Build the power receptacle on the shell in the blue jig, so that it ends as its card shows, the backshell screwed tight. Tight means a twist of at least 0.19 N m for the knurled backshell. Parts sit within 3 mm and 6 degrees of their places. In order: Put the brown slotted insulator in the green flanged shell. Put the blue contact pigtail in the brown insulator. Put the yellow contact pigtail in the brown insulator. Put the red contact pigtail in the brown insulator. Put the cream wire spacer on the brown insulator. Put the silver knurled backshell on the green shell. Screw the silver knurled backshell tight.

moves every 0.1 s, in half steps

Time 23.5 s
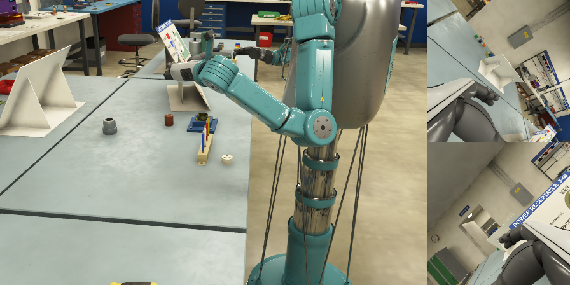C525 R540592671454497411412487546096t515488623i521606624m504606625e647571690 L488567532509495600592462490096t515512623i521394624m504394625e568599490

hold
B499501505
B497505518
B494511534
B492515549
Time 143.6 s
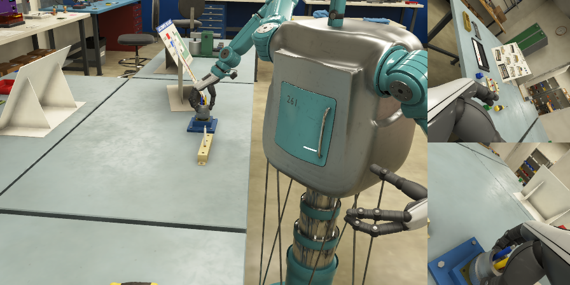C525 R495637637500600499402500482041t516518624i525574626m507574625e565536641 L574596409417495556553462575096t515512623i521394624m504394625e660621459

R500500500500452500500t500499500i500501500m500502500e521544507
R500500500500422500500t500499500i500502500m500503500
R500500500500400500500t500498500i500502500m500503500e490574518
R500500500500390500500t500497500i500503500
R499500499500388500500t500498500e435544520
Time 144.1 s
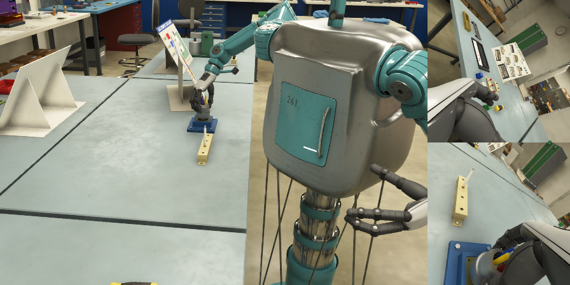C525 R495638637500600500437500422047t516515624i525577626m507578625e565551644 L575596409417495556554462575096t515512623i521394624m504394625e660621459

R499500499500388500500
R499500499501386499500t500501500
R497500500501386499500i499500500
R497500500501386499500
R500500500501388499500m499500500
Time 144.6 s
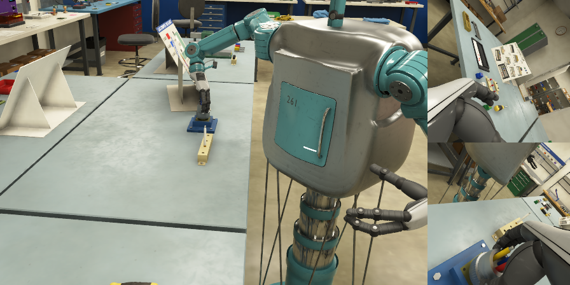C525 R495637637499600499533500406048t516515624i524578626m507578625e544557647 L574596409417495556554462575096t515512623i521394624m504394625e660621459

R501500499501388499500
R499500499501386499500
R499500499501386499500
R499500499501388499500
R499500499500396500500
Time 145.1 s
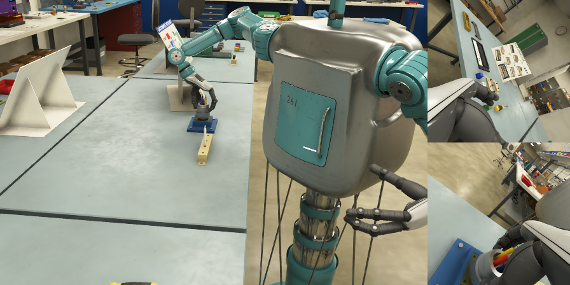C525 R495637637500600500598500478048t516515624i524578626m506578625e530555644 L574596409417495556553462576096t515512623i521394624m504394625e660621459

R499500499500432500500
hold
hold
hold
Rt499505500i500495500m500495500
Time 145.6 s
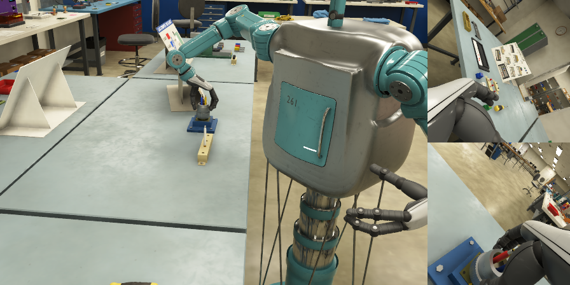C525 R495637637500600500600500508048t516515624i524578626m506578625e528554644 L574596409417495556553462576096t515512623i521394624m504394625e660621459

R501500499500502500500
Rt500505500i500495500m500495500
R500500500500506500500t500502500i500498500m500499500
R500500500500524500500t501510499i500495499m500496499
R500502500500548500500t501517496i499492498m500493497
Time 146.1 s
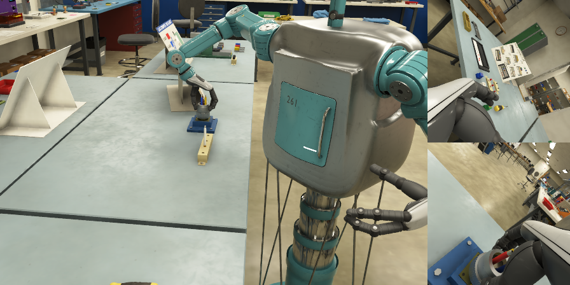C525 R495637637500600500600500496041t515518625i524574626m506574625e529554644 L574596409417495556553462576096t515512623i521394624m504394625e660621459

R500502500500578500500t502519496i499491498m500492497
R500500500500600500500t502520496i499490498m500491498e527510507
R501500501500610500500
R501500501500612500500
R501500501500612500500t503519496i498490498
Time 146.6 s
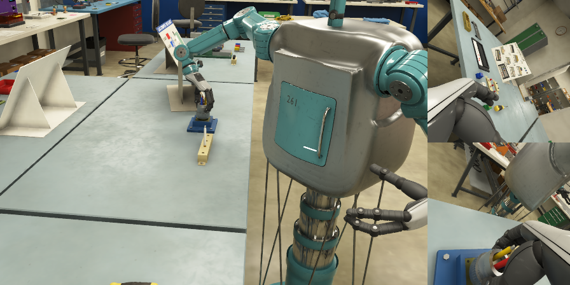C525 R495637637501600500558500418039t514519624i525574625m506574625e536556646 L574596409417495556553462576096t515512623i521394624m504394625e660621459

R500502500500612500500
R500502500500612500500
R501500501500612500500
R501502501500610503500
R503502500500610503500
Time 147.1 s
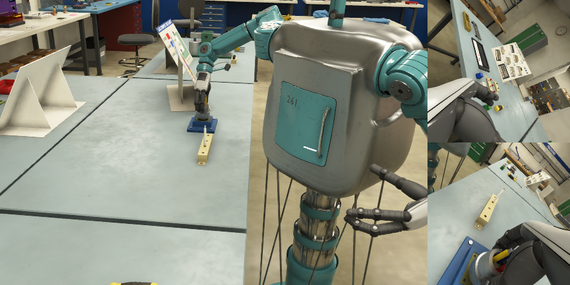C525 R495637637500600500462500408039t515519624i524574625m506574625e557554646 L574596409417495556553462576096t515512623i521394624m504394625e660621459

R503502500500612500500
R500502500500612500500e555444478
R500502500500612500500
R501502499501604501500
R501502499501566501500
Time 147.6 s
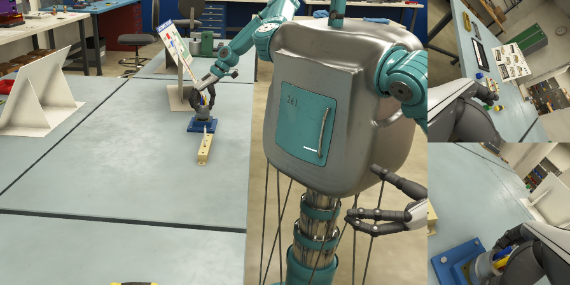C525 R495638637500600500402500479039t515519624i524574625m506574625e567539641 L575596409417495556553462576096t515512623i521394624m504394625e660621459

R501502499501526501500
hold
R500502500500498500500
R500502500
hold
Rt501510498i499495499m500495499
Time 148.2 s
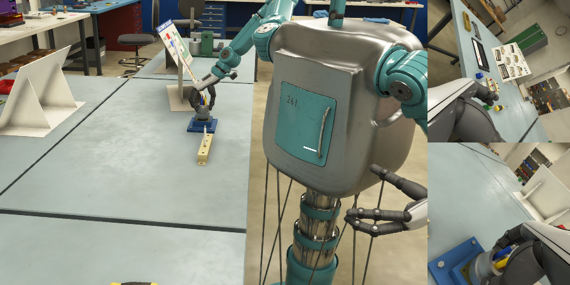C525 R495638637500600500401500484039t515519624i524574625m506574625e565535641 L574596409417495556553462575096t515512623i521394624m504394625e660621459

R500502500500498500500t499500500i500499500m500499500
R500502500500486500500t500499500i500501500m500501500
R501500499500464500500t500499500i500502500m500502500e521534504
R500500500500436500500t500499500i500502500m500503500
R500500500500410500500t500498500i500503500m500503500e504570516
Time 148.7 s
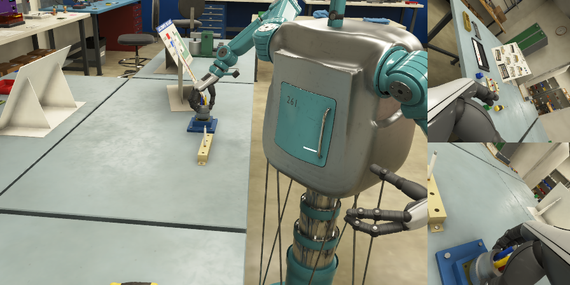C525 R495638637500600500412500452045t515517624i524576625m506577626e569542642 L575596409417495556553462575096t515512623i521394624m504394625e660621459

R499500501500394500500t500497500i500502500
R497500500500388500500t500498500
R500500500501388499500e421538520
R500500500501388499500
R499500499501386499500
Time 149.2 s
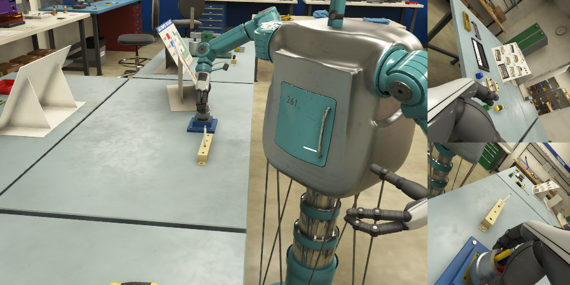C525 R495638637499600500492500400048t515515624i524578625m506578626e555555646 L574596409417495556554462575096t515512623i521394624m504394625e660621459

R497500500501386499500t500501500
R499500501501388499500
R500500500501388499500
R499500499501386499500
R499500499501386499500
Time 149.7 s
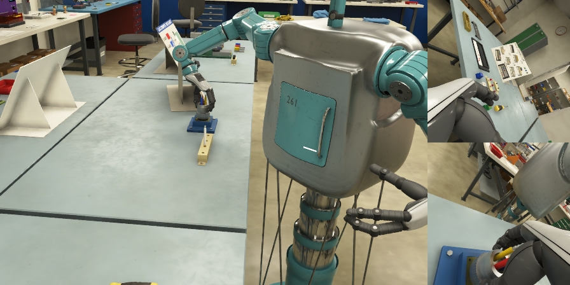C525 R495637637500600499581500441048t515515624i524578625m506578626e535557646 L574596409417495556553462575096t515512623i521394624m504394625e660621459

R499500499501386499500
R501500499501388499500
R500500500501412499500
R500500500501456499500
R499500499500488500500
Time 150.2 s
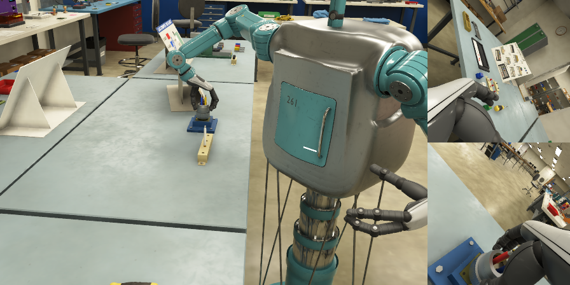C525 R495637637501600500600499508048t515515624i524578625m506578626e528554644 L574596409417495556553462575096t515512623i521394624m504394625e660621459

hold
hold
Rt500503500i499497500m500497500
R501500501500502500500t500505500i499495500m500495500
R501500501500504500500t500505500i500495500m500495500
R500500500500508500500t500499500i501500500m500495500
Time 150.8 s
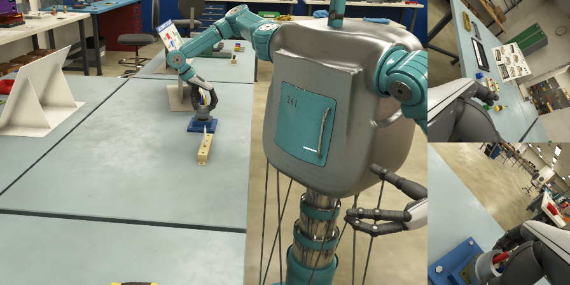C525 R495637637500600500600500506042t515517625i524575625m506575626e528554644 L574596409417495556553462576096t515512623i521394624m504394625e660621459

R500500500500524500500t501505499i500499500m500498499
R500502500500546500500t501512498i499495499m500496498
R500502500500576500500t502520496i499491498m500493497e516510504
R500500500500600500500m500492497
R501500501500610500500t502520496i499491499m500491498
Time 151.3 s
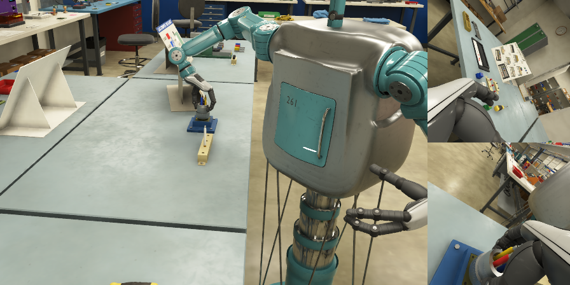C525 R495638637500600500585500448040t514519624i524574625m506574625e531556645 L574596409417495556553462575096t515512623i521394624m504394625e660621459

R501500501500612500500
R501500501500612500500t503519496
R501502501500612500500
R501502501500612500500
R501502501500614500500
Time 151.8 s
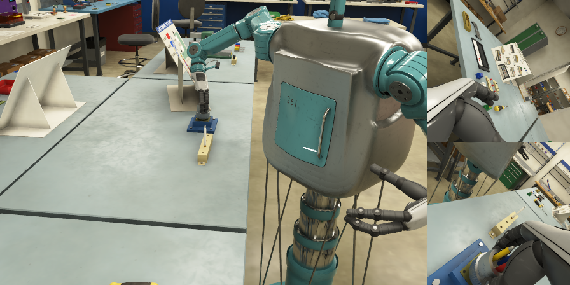C525 R495638637501600500501500400040t514519624i524574626m506574625e547555647 L574596409417495556553462576096t515512623i521394624m504394625e660621459

R501502501501614501500
R503502500501612501500
R503502500501612501500
R503502500499612501500
R501502499499612501500e524424479
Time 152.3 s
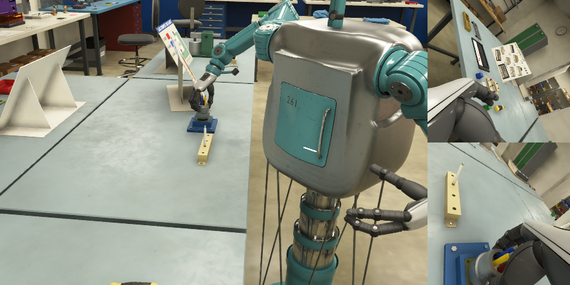C525 R495638637500600499416500446040t514519624i524574626m506574625e568548643 L575596409417495556553462576096t515512623i521394624m504394625e660621459

R500502500501604501500
R503502500503568500500
hold
R501502499500504500500
hold
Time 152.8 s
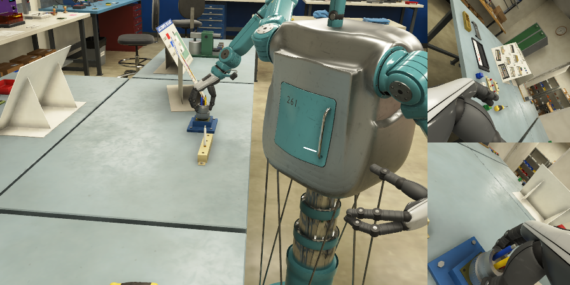C525 R495638637500600500401500484040t515519624i524574626m506574625e565535641 L575596409417495556553462576096t515512623i521394624m504394625e660621459

hold
R500502500500498500500t502509499i499495499m500495499
R500502500500494500500t501500500i500500501m500499500
R501502499500476500500t500499500i500501500m500501500
R501502499501452499500t500499500i500502500m500502500
R500500500501422499500t499498500m500502500e516564513
